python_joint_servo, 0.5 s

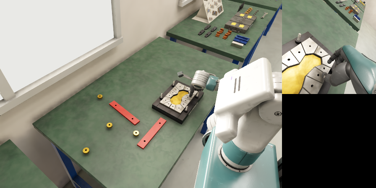R joints 112 133 -116 124 35 -85 91, 205 -590 908, 8 -2 -100, -5 -100 1, 17, tips 16 26 124, 15 71 125, 6 45 63, -10 43 56, -22 42 51. Torso joints 692. Base. Camera 177 309 1696, 26 -67 -69, -92 -38 2
arm.servo_j([1.959, 2.313, -2.025, 2.163, 0.606, -1.489, 1.583])
arm.gripper.move(0.017)
arm.move_thumb(0.016, 0.026, 0.124)
arm.move_index(0.015, 0.071, 0.125)
arm.move_middle(0.006, 0.045, 0.063)
arm.move_ring(-0.010, 0.043, 0.056)
arm.move_little(-0.022, 0.042, 0.051)
torso.move(0.692)
base.move(0.000, 0.000, 0.000)

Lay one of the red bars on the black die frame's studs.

arm.servo_j([1.954, 2.305, -1.882, 2.195, 0.693, -1.588, 1.517])
arm.gripper.move(0.018)
arm.move_thumb(0.015, 0.024, 0.124)
arm.move_index(0.015, 0.070, 0.126)
arm.move_middle(0.006, 0.044, 0.073)
arm.move_ring(-0.010, 0.040, 0.065)
arm.move_little(-0.022, 0.040, 0.057)
